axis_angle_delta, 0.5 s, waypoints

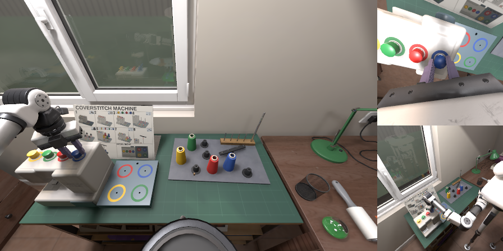R 564 421 244, 0 0 -100, 49 -87 0, 28. Base. Head 0 42. Camera 254 0 659, 74 0 -67, 0 -100 0

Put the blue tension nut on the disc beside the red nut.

position: -0.1 0.0 0.1; rotation: 0.06 -0.35 -0.93 0.1; gripper: 4.3
base: 0.0 0.0 0.0
